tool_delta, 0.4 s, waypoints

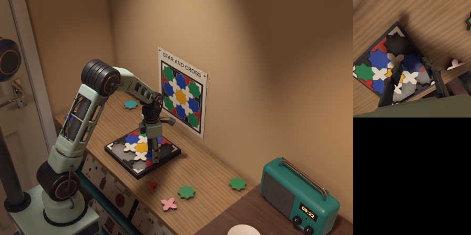R -95 1192 1266, 0 100 0, 32 0 -95, 64. Base. Camera 1241, 0 62 78, 100 0 0

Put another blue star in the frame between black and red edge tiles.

R500500500500500500515
